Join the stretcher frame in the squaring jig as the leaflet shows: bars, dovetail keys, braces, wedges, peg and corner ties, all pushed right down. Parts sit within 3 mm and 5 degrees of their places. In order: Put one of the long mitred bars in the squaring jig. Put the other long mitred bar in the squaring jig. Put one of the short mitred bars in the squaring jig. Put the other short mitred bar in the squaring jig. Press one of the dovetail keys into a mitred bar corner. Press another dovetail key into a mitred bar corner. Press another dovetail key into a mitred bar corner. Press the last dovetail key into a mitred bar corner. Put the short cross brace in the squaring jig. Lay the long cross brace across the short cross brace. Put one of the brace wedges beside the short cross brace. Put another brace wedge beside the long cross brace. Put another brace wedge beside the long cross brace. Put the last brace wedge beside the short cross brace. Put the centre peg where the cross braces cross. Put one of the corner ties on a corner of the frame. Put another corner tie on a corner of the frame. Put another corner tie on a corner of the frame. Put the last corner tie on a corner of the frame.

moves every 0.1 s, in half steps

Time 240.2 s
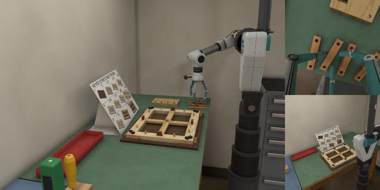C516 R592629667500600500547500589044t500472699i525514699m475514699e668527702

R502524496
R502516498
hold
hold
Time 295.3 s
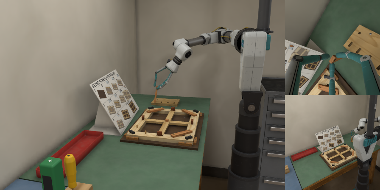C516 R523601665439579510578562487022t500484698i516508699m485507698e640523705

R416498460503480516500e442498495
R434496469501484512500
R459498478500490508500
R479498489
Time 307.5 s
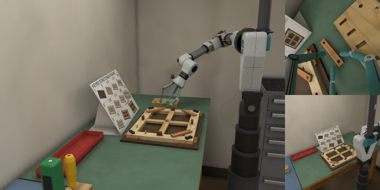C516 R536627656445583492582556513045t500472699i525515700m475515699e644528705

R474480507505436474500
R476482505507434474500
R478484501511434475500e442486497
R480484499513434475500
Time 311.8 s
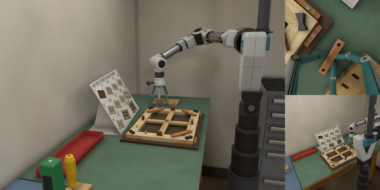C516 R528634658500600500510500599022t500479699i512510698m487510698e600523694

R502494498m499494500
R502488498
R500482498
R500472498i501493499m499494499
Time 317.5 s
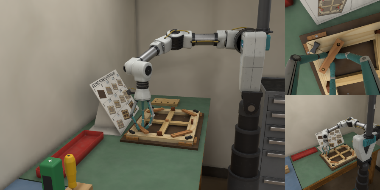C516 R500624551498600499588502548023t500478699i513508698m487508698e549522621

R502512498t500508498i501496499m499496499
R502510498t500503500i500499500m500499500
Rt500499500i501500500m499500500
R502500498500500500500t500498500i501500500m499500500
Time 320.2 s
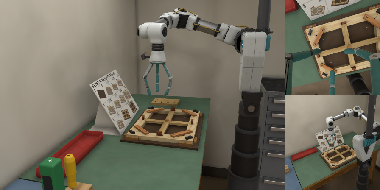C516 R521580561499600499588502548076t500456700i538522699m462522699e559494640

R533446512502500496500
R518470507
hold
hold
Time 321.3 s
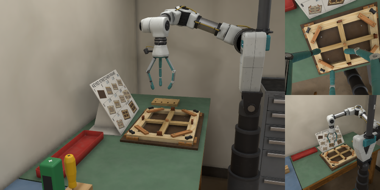C516 R524575563500600500588500547076t500456700i538522699m462522699e561490642

done
